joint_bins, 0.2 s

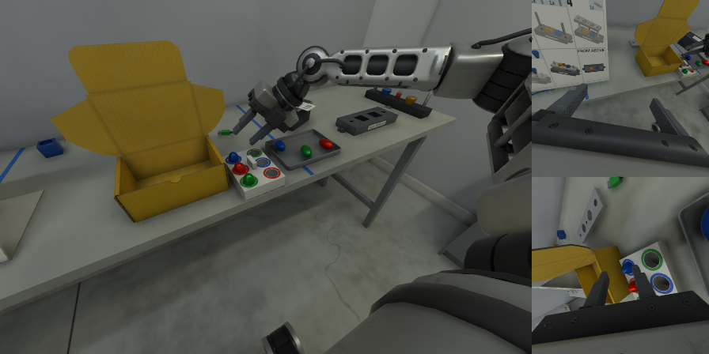R joints 114 62 -114 101 -58 45 46, 513 -196 95, 36 60 -72, -17 -71 -68, 42. L joints -26 62 85 138 -68 91 7, 284 336 218, 72 -38 -58, -45 -89 2, 110. Torso joints 256. Base. Head -28 42. Camera 114 -39 336, 66 -35 -67, -47 -88 0

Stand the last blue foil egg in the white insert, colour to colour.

141 138 119 145 90 121 144 96 128 128 128 128 128 128 128 255 128 128 128 128 128 128
